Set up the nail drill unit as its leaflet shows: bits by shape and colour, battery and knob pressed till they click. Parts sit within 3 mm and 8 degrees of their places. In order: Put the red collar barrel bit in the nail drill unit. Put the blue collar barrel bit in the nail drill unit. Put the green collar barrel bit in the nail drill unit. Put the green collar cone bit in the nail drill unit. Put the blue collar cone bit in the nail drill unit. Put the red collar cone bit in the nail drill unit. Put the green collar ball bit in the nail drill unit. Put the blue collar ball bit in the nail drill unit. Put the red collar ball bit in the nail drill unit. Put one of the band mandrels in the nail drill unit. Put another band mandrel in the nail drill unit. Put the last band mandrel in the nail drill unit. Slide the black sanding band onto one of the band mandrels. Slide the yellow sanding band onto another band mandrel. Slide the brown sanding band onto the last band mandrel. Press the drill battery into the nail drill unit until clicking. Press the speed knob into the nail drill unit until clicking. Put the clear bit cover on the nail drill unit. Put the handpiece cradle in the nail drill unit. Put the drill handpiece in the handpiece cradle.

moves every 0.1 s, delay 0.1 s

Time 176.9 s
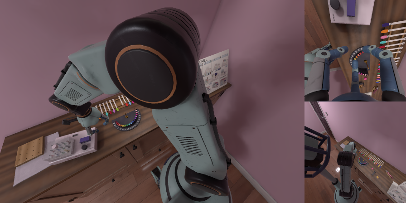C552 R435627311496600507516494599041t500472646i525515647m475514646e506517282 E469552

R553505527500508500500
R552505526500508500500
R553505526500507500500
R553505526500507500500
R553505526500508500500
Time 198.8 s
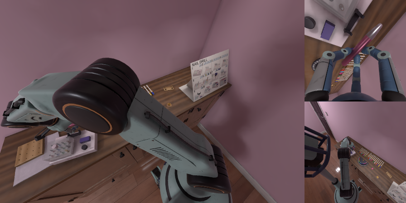C552 R391628308489593535459464584020t500480647i521514647m495509647e478536277 E469552

R485523490
R495521497
R500512500
hold
hold
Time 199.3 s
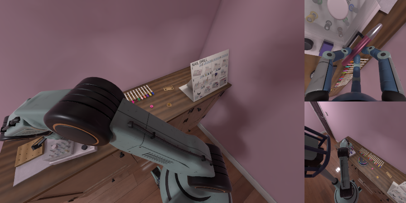C552 R387637305489593536459463583020t500480647i521514647m495509647e473541276 E469552

hold
R500501500
R500503500500499499500
R500505500
R499506500501499499500
R500505500
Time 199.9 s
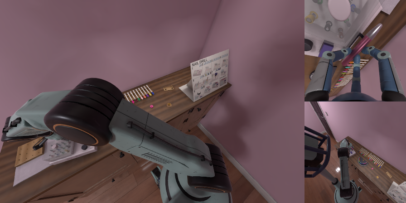C552 R387638305489593536457463583020t500480647i521514647m495509647e472542276 E469552

R500505499
R500505500
R500505500
R500505500
R500506500
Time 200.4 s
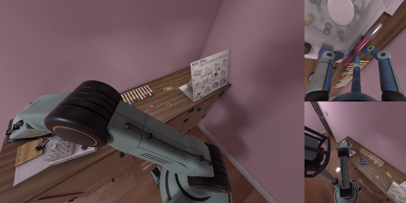C552 R387641305489593536457463582020t500480647i521514647m495509647e471544276 E469552

R500506500
R500505500
R500504500
R500503500
hold
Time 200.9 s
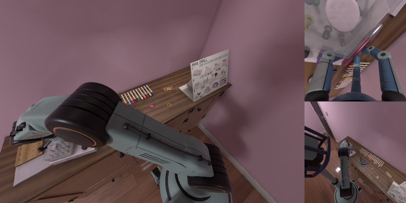C552 R387644305489593536457463582020t500481647i521514647m495509647e471545276 E469552

Rt500500499i500498499
Ri501496499
Rt500501498i501495499m501492498
Rt500505497i501495500
Rt500509496i501497500
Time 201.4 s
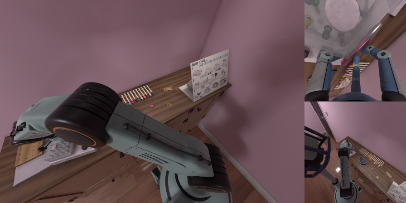C552 R387644305489593536457463582020t500477647i522511646m495506646e470545276 E469552

Rt500508497i500499500m500496499
R500500501t500502500m500498500
R499500503t500498501i501501500m499500500
R499499504t500496501i503501500m497501500
R499497504t500494500i505503500m495502500
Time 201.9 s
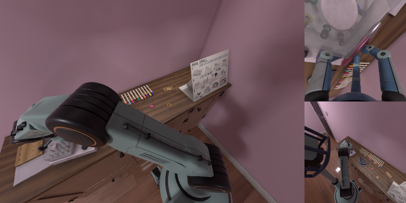C552 R387644306489593536457463582023t500476648i522511646m495508646e470545276 E469552

R500491501t500483499i514509500m473513500
R501485496t500485499i511507500m475511500
R502475490t500492499i505504500
R504467486t500500499m491503500
R504461484496500499500
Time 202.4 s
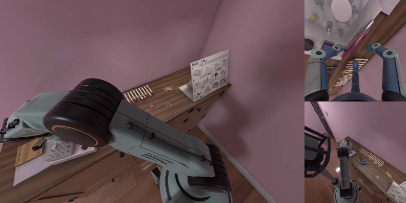C552 R388635303489593536457463582059t500461647i533518647m470518646e473542275 E469552

R504458483491500497500t500502500i499500500
R504458481486500496500m499500500
R503459480483500495500
R503461480482500494500
R502465481484500495500
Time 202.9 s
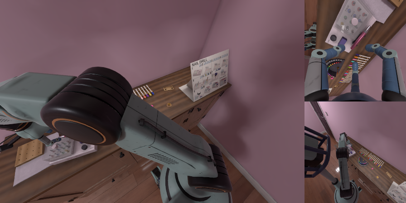C552 R390611292496599513455487588057t500463646i532518647m468518647e478535275 E469552

R502472485488500497500
R502481490493500498500
R501490495
R499497498499500499500
hold
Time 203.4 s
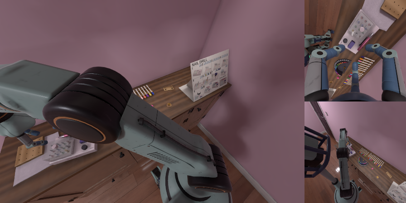C552 R391602286499600501455498589058t500463646i532518647m468518647e478536275 E469552

hold
hold
hold
hold
hold
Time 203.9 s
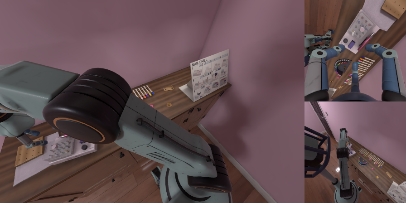C552 R391602286500600501455499589058t500463646i532518647m468518647e477536275 E469552

hold
hold
hold
hold
hold
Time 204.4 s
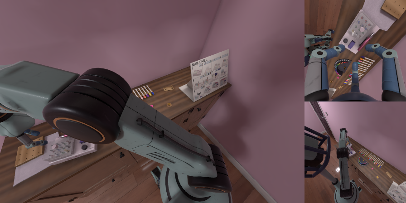C552 R391602286500600501455499589058t500463646i532518647m468518647e477536275 E469552

done
